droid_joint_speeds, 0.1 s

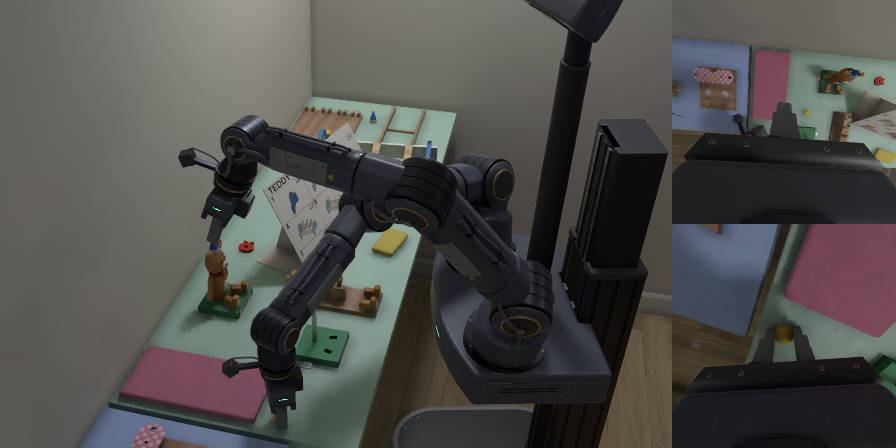R joints -38 92 13 34 -30 71 41, 503 237 14, 0 0 -100, 21 -98 0, 26. L joints -9 37 20 60 -34 74 12, 616 104 352, 33 -9 -94, -26 -96 0, 0. Torso joints 460. Base. Camera 413 1288 1191, -1 -82 -57, -100 2 0

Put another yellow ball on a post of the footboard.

[-0.02, -0.12, 0.01, 0.06, 0.02, 0.07, 0.01, 1.00, 0.00, 0.00, 0.00, 0.00, 0.00, 0.00, 0.00, 1.00, 0.001, 0.000, 0.000, 0.00]
